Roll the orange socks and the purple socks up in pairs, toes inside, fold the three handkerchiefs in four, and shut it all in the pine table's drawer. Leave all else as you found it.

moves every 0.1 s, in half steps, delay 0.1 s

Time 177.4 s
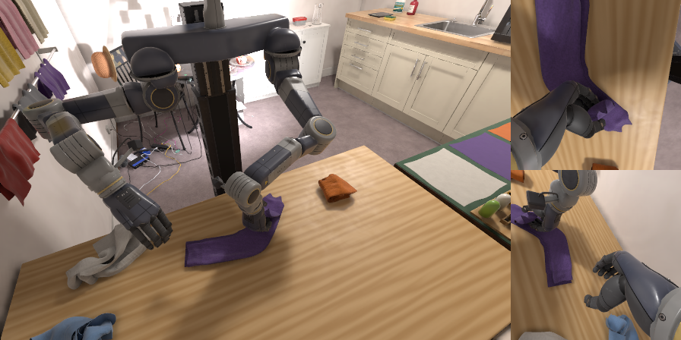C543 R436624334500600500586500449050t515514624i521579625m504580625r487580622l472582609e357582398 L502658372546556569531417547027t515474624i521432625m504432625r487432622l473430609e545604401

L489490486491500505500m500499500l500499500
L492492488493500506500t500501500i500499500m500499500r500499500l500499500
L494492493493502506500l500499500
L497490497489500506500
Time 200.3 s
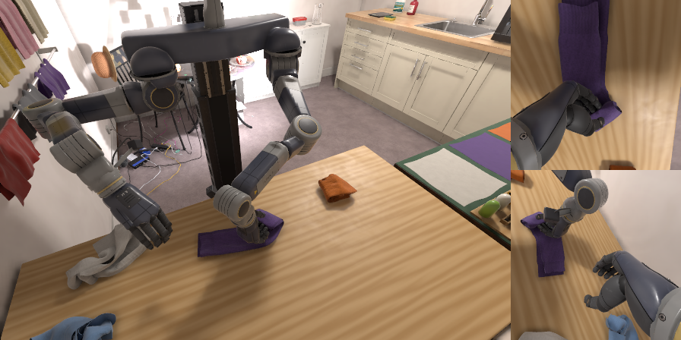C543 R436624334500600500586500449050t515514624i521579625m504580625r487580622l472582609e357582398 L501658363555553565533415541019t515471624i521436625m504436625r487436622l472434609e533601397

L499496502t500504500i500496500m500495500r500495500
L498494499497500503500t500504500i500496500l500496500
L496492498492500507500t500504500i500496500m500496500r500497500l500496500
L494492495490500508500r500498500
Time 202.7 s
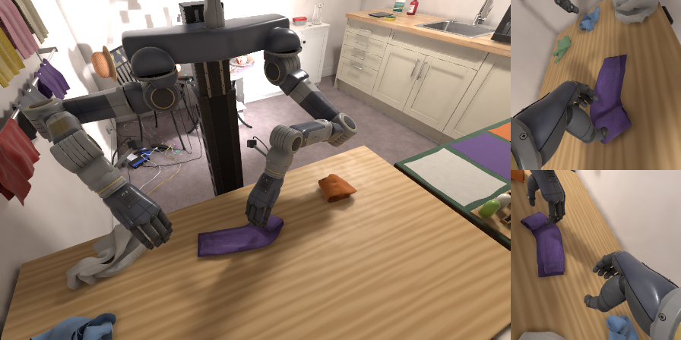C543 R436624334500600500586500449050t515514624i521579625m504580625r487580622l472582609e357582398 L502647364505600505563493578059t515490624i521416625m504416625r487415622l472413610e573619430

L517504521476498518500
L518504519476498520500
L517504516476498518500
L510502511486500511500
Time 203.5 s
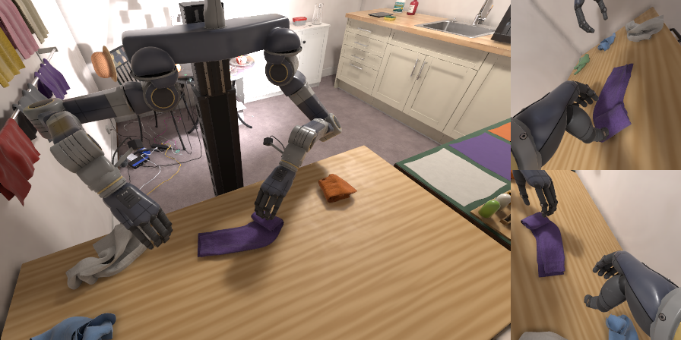C543 R436624334500600500586500449050t515514624i521579625m504580625r487580622l472582609e357582398 L506648368485597481559524577061t515491624i521415625m504415625r487415622l472413610e571633457

L509524513491492505500
L509526515490490507500
L506524511490492507500
L504524506493496506500
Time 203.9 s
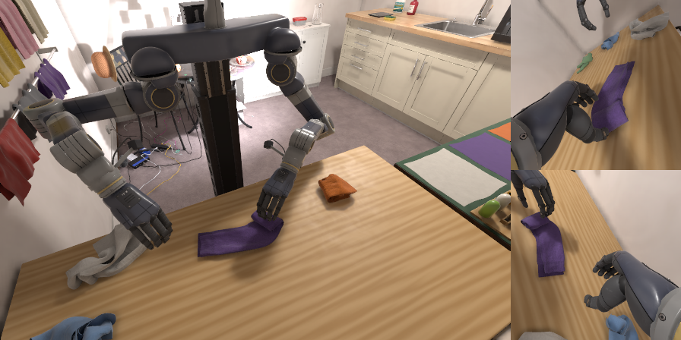C543 R436624334500600500586500449050t515514624i521579625m504580625r487580622l472582609e357582398 L508652370483596476554530578061t515491624i521415625m504415625r487415622l472413610e566638466

L503524503495498502500
L502522501497500503500
L501520503497500503500
L501520503497500503500
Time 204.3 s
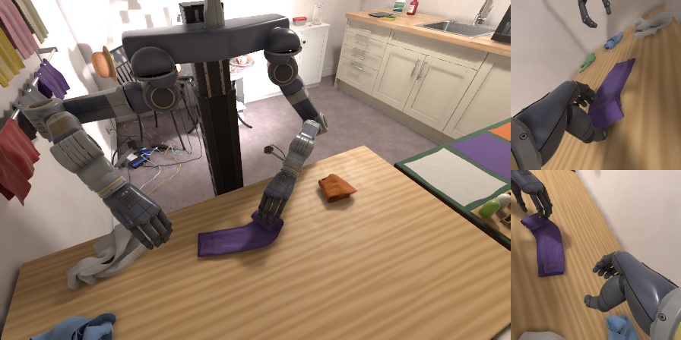C543 R436624334500600500586500449050t515514624i521579625m504580625r487580622l472582609e357582398 L508657370481594471552535578061t515491624i521415625m504415625r487415622l472413610e563640472

L501518503497500503500t500498500i500501500r500502500l500502500
L500512500497500503500t500494500i500503500m500501500
L500506500497500503500t500496500i500504500m500503500r500503500
L500502500497500503500t500497500i500502500m500501500r500503500l500502500
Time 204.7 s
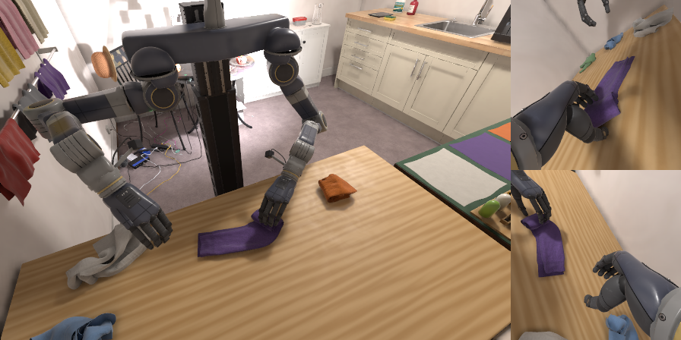C543 R436624334500600500586500449050t515514624i521579625m504580625r487580622l472582609e357582398 L508661370479593468551538577059t515489624i521416625m504415625r487416622l472415610e563640475

L500502500496500500500t500493500i500504500m500503500r500506500l500506500
L499502502497500501500t501489499i500506500m500503500
L498502499497500503500t500493500i500504500r500504500l500504499
L498502499497500503500t501491499i500506500m500505500r500504500l500504500
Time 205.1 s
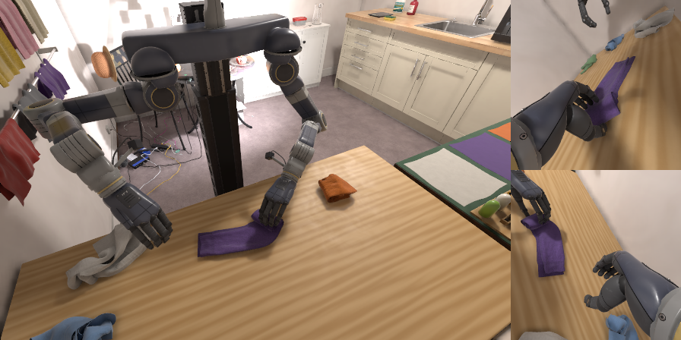C543 R436624334500600500586500449050t515514624i521579625m504580625r487580622l472582609e357582398 L508662369478592466551540576047t515481624i521421625m504418625r487421622l472420610e563640476

L499502502497500503500t500493499i500505499m500505499r500505500l500504500
L499502502495500502500t500493499i500506499m500505499r500505500l500504500
Lt500494499i500505499m500505499r500505500l500504500
L502500501497500503500m500504500l500504500
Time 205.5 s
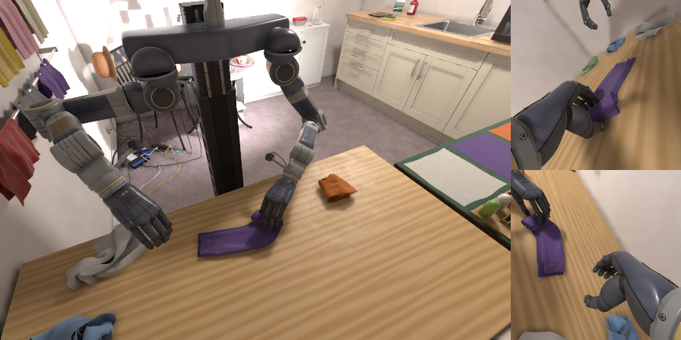C543 R436624334500600500586500449050t515514624i521579625m504580625r487580622l472582609e357582398 L507662369476590464550544575032t516472623i521428624m504424624r487427622l472425609e563639477

L500500500497500503500t500496499i500503500m500503500r500503500
L499502502497500503500i500503500m500503500r500503500l500503500
L499500502497500503500t500497500i500503500l500503500
L501500503497500503500m500502500r500502500
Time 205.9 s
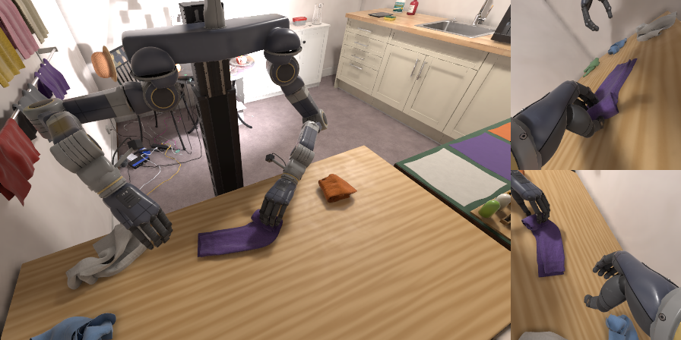C543 R436624334500600500586500449050t515514624i521579625m504580625r487580622l472582609e357582398 L507663369474589462549546574023t516468622i521432624m504428624r487431622l472429609e564639478

L499500502497500503500t500497500i500503500m500502500r500502500l500502500
Lt500497500m500503501r500503500l500502500
L501500503497500501500t500497499i500503499m500503500
L501500503497500501500t500496500i499504500m500503500r500503500l501503500
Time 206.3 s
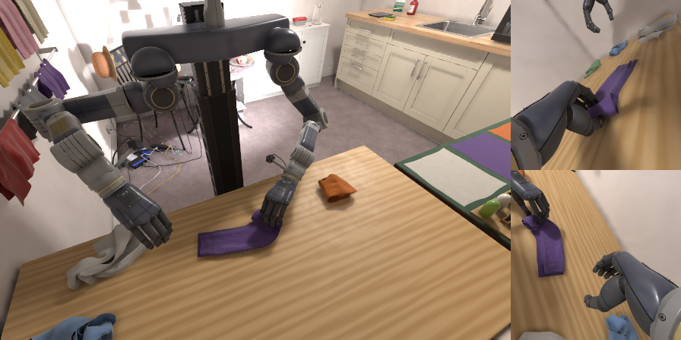C543 R436624334500600500586500449050t515514624i521579625m504580625r487580622l472582609e357582398 L507663368473587460548549573019t516466622i521434624m504431624r487433622l472432609e564638478

Lt500496499
Lm500502500r500502499
Lt500496499i500504499m500503500r500503499l500502500
Lt500496499l500502500
Li500505499
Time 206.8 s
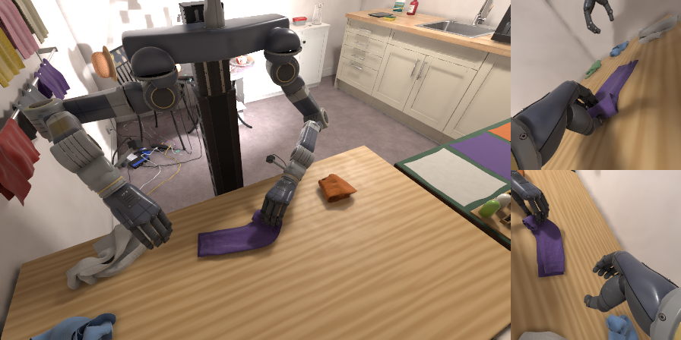C543 R436624334500600500586500449050t515514624i521579625m504580625r487580622l472582609e357582398 L507663368473587459548550572014t516464622i520436625m504434625r487437621l473435609e565638479

Lt500495499m500502499r500502500l500502500
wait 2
Lt500495499i500505499m500502500r500502500
hold
Ll500501500
Lt500494498i500506498m500503499
Lr500502500l500501500
hold
Li500505499
